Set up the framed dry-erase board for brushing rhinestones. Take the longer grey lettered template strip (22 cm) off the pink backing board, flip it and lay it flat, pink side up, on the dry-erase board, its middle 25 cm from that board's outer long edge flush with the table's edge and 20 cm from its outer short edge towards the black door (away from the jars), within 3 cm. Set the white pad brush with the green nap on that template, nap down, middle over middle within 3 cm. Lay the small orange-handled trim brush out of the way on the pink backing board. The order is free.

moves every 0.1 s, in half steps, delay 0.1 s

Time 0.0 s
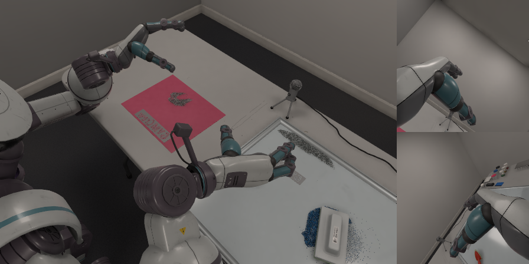C551 R529626347530540587594506465119t521486652i530630654m506630655e499675220 L480624434598513488484539409119t521513652i530370654m506370654e373716473

hold
R509516514493494492500t500503501i500497501m500496500 L495506512511502507500t500497501i500503501m500504500
R522538535481484479500t500507501i500493501m500493500 L490514528526508517500t500493501i500507501m500507500
R530558555471474469500t500510501i500490501m500490500 L482520543537510524500t500490501i500510501m500510500e390446558
R534564561470472465500t500511500i500490500m500489500 L479522547540512525500t500489500i500510500m500510500e380436557
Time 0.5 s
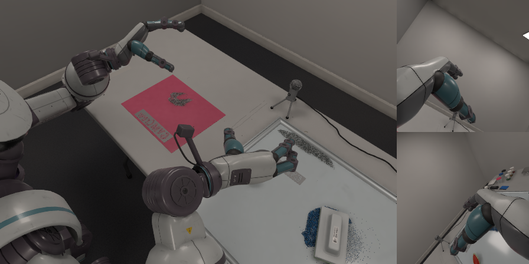C551 R533633353526546585596491475108t521494653i530622655m506623654e499679221 L479627438596524487476550417109t522506653i530378655m506377654e362710479

R533564557470472465500t500510500i500490500m500489500 L480522544542512526500t500490500i500509500m500511500e382430550
R530564554470472465500t500510500i500490500m500489500 L482522542542514526500t500490500i500510500m500511500
R524562549470472465500t500510500i500490500m500490500 L482522542540514527500t500490500i500510500m500511500
R517564547469472468500t500511500i500490500m500489500 L482522542540514527500t500489500i500510500m500511500
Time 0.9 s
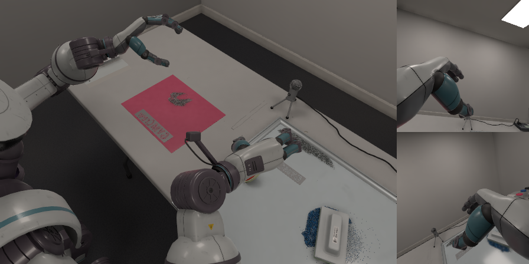C551 R538646363523558578594465499082t522506653i530609655m506609654e497680219 L475633447589545490459565436083t522494653i530391655m506391654e340697488

R511564541469474468500t500511500i500490500m500489500e496466489 L482522542542512526500t500489500i500510500m500511500
R508566537467474469500t500499500i500501500m500499500 L482522542542512526500t500501500i500499500m500501500
R501568535465472469500t500509499i500494499m500497499 L482524542540514527500t500491499i500506499m500503499
R498566534465472469500t500499500i500498500m500498500 L482526542541514529500t500501500i500502500m500502500
